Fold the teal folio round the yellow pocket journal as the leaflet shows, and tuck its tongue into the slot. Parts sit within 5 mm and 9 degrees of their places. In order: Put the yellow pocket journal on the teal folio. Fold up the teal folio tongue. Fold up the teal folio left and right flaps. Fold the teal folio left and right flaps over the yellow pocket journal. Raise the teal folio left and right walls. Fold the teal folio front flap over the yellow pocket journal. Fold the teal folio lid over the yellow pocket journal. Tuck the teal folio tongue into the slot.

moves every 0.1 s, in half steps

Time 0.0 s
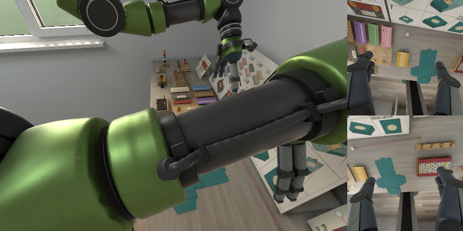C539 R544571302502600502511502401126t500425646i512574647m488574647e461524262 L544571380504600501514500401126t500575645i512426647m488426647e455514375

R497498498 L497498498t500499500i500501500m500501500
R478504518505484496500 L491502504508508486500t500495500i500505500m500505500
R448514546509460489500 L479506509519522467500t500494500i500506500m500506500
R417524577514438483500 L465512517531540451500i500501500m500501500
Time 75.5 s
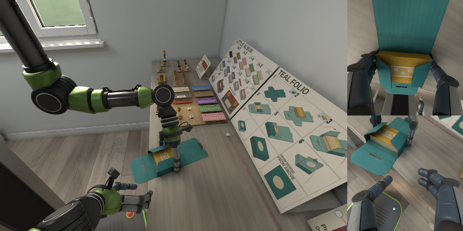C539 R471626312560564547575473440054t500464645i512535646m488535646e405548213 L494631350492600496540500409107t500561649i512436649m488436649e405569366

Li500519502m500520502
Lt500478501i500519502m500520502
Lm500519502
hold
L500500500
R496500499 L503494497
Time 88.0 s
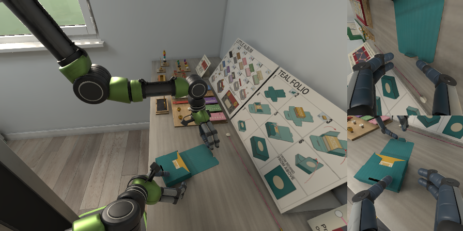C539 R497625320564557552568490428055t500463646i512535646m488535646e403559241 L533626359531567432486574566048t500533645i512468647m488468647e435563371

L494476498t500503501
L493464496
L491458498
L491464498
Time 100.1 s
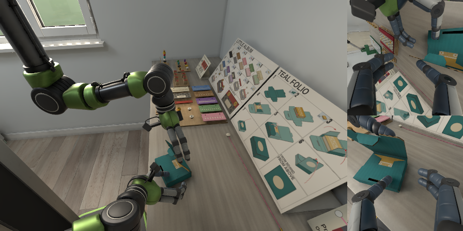C539 R497625320564557552568489427055t500463645i512535646m488535646e403559241 L502604329530567432486573566047t500533645i512468647m488468647e404569365

L457544510
L466546515
L474544515
L480538514
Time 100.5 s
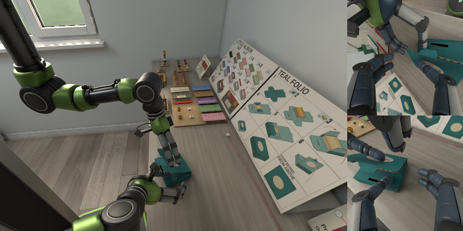C539 R497625320564557552568489427055t500463645i512535646m488535646e403559241 L496611331533567433484574566047t500532645i512468647m488468647e396568366

L488526511t500502501
Rt500500501
hold
Lt500502500
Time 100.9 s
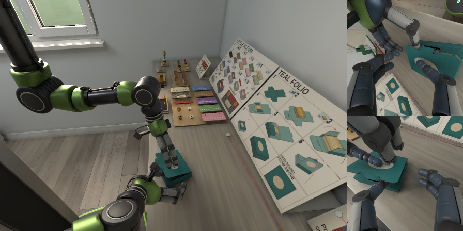C539 R497625320564557552568489428055t500464646i512535646m488535646e403559241 L495614332533567433484574565048t500533646i512468647m488468647e394568366

L500502500
Rt500499500
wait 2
R496500499497496500500
R491494498497492500500
R484492494
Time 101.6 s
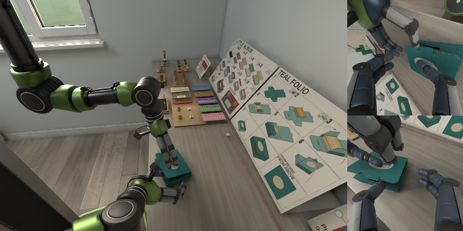C539 R496625320563557552569489428054t500464646i512535646m488535646e402559242 L495614332533567433484574566048t500533646i512468647m488468647e394568366

R475492492
R464496493498498499500
R456502499
R459504514
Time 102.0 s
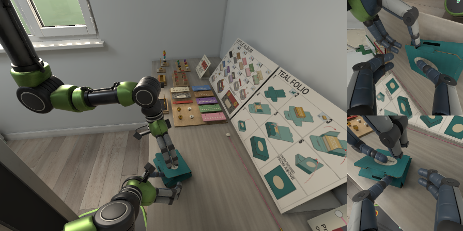C539 R492624320562557553570489430055t500463646i512535646m488535646e400557239 L495614332533567433484574566048t500533646i512468647m488468647e394568366

R464508527
R478510529 L497502500
R489512522 L499504502
R500510513 L497506503
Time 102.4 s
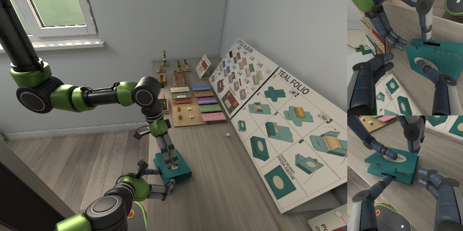C539 R488625323562557553570488430055t500463646i512535646m488535646e404557233 L495614332533567433484574566048t500533645i512468647m488468647e394568366

R503506508 L499508502
L497508500t500502500
R503504503 L497510500
L499508502t500503500
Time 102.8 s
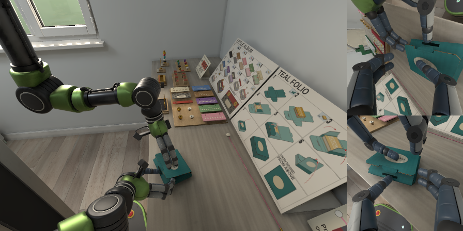C539 R488626324562557554571489430054t500464646i512535646m488535646e404557233 L495615333533567433484574566047t500532645i512468647m488468647e394568366

Rt500499500
hold
L500504500t500504501
hold
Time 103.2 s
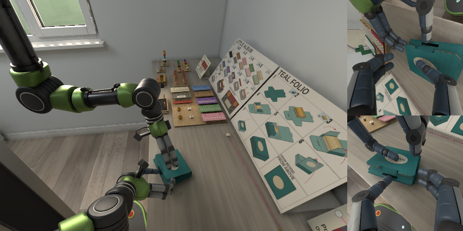C539 R488626324562557554571489430054t500464645i512535646m488535646e404557233 L495616333533567433484574566047t500532645i512468647m488468647e394568366

hold
Lt500504501
hold
hold
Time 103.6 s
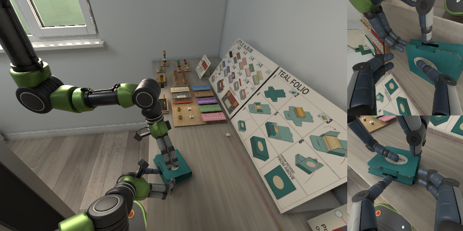C539 R488626324562557554571489430054t500464645i512535646m488535646e404557233 L495616333533567433484574566048t500533646i512468647m488468647e394568366

hold
R506502502
R509502505
R512502505
hold
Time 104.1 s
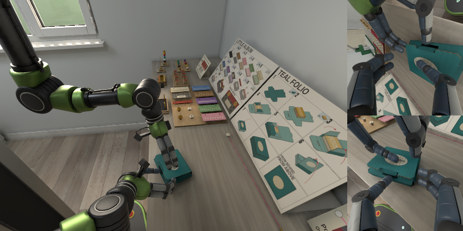C539 R489626324562557554571489430054t500464645i512535646m488535646e405557234 L495616333533567433484574566048t500533646i512468647m488468647e394568366

R507502504 L499502502t500503500
Rt500499501 L499502502
L497504500
hold
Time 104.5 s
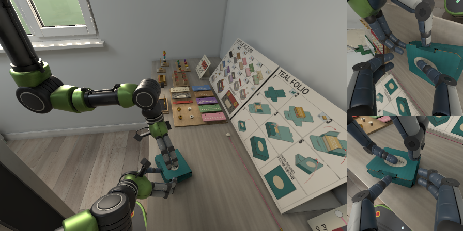C539 R490626325562557554571489430055t500463646i512535646m488535646e405558234 L495616333533567433484574566049t500534646i512468647m488468647e394568366

hold
hold
Lt500501500
L500502500
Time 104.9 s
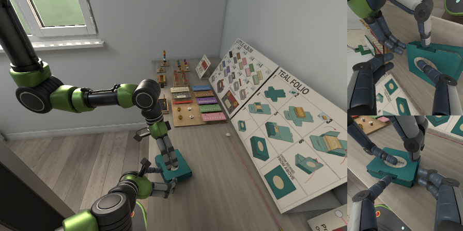C539 R490626325562557554571489430055t500463646i512535646m488535646e405558234 L495617333533567433484574566049t500534646i512468647m488468647e393568366

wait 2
Lt500501500
Rt500500499
hold
L498502499
L496506499t500501500
Rt500501500 L496510499
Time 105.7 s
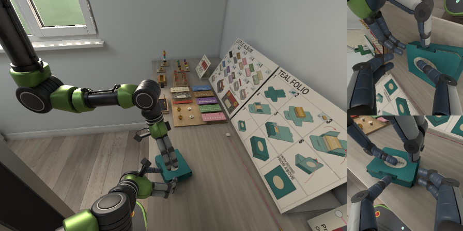C539 R490626325562557553571488430056t500463645i512535646m488535646e405558234 L494617333533567433484574566048t500534645i512468647m488468647e393568366

L494512498
L494514498t500501501
L494514498
Rt500501501 L496514499
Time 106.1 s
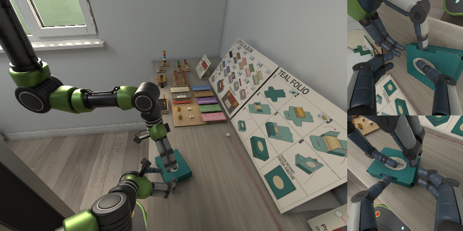C539 R490626325562557553571488430055t500463645i512535646m488535646e405558234 L494619332533567433484574566047t500532645i512468647m488468647e393568367

Rt500502501 L497512497t500501500
hold
R498500499 Lt500504501
R488494492 L498506499t500506501
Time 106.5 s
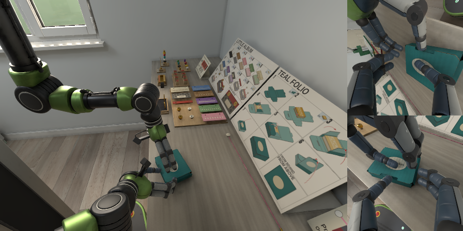C539 R490626325562557553571488430055t500463646i512535646m488535646e405558234 L494620332533567433484573566044t500529645i512468647m488468647e393568367

R476488488 L498504499t500507502
R476488488 L498490499t500508502
Rt500499499 L498478499t500509502
L498478499t500509501
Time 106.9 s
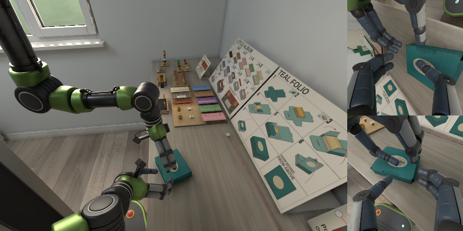C539 R487624323563557553570488430054t500464646i512535646m488535646e403556231 L493618332533567433484574566049t500534646i512468647m488468647e392568367

hold
L500492500t500499499
Lt500496499
hold
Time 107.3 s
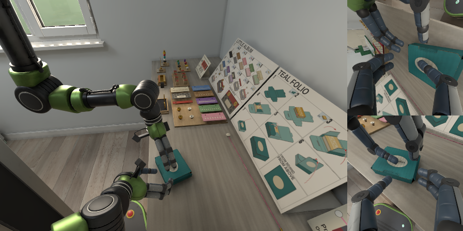C539 R487624323562557553570488430055t500463645i512535646m488535646e403556231 L493617332533567433484574566050t500535646i512468647m488468647e392568367

Lt500497500
hold
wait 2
R514484483485480487500
R532470469471460472500
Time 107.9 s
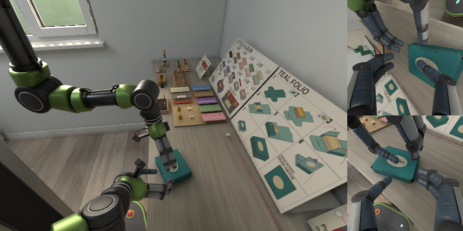C539 R487624322562557554573484433055t500463645i512535646m488535646e403556231 L494617332533567433484574566048t500533646i512468647m488468647e392568367

R544464464459444462500t500504500i500497500m500497500
R548470472451438458500t500503500i500498500m500498500 L498498506500496500500
R547476485450436457500t500505500i500496500m500496500 L492492525500476503500
R546482495448436456500t500501500i500499500m500499500 L485486545500454503500
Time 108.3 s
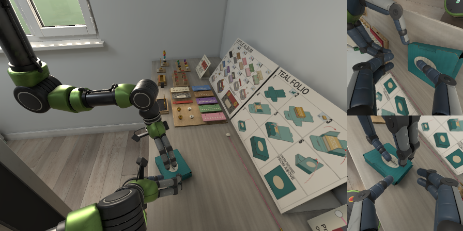C539 R494619319556557560583455466049t500467645i512532646m488533646e401558242 L493617334536567435480574565048t500533646i512468647m488468647e392568367

R544486504448434456500t500503500i500497500m500497500 L482486561502434504500
R542490510448434456500t500499500i500500501m500500501 L482490567502424504500
R539492515448434456500i500501500 L487498568502422504500
R537496518448436456500i500501500m500501500 L489504565502420504500
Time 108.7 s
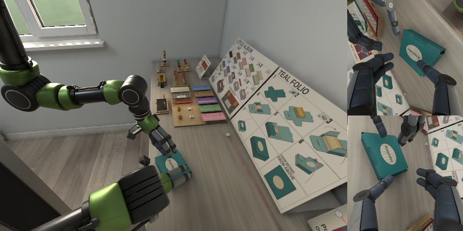C539 R500618320548561562573433510048t500467645i512532647m488532647e410562245 L491615344556568453455572552048t500533646i512468647m488468647e383567367

R536500523448436456500 L493512560502420504500
R533508526450436457500 L497518553502420504500
R526516528450436457500 L500528543502420504500
R518524528451438458500 L502538528503424503500
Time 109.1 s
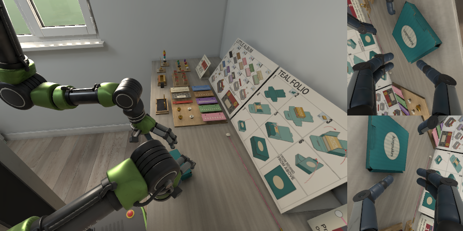C539 R505619324542568561546427550049t500467645i512532647m488532647e420565247 L492618353569570481436571530048t500533646i512468647m488468647e379565368

R508524528465454467500 L504536511502444501500
R500520524 L507528495
R493514520491488492500 L508516488500486500500
R491508516 L509506484
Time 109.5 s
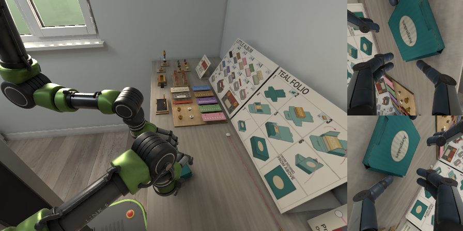C539 R506622328540570559529429565049t500467645i512532647m488532647e425567247 L493623353571570495431571517048t500533646i512468647m488468647e381566370

R492502512
R495500506500500500500 L502500491
Rt500500501
hold
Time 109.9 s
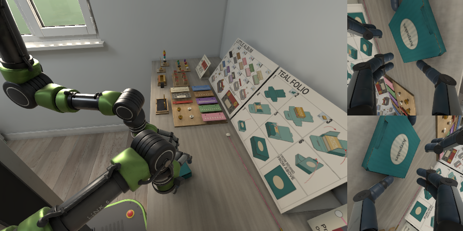C539 R505623329540571559529430565048t500467645i512532647m488532647e426567247 L493623352571571495431570517048t500533646i512468647m488468647e382566370

R498500499 L497500500
R501498496 L496498505
R505494488t500499500 L492494512
R506492484 L491492516
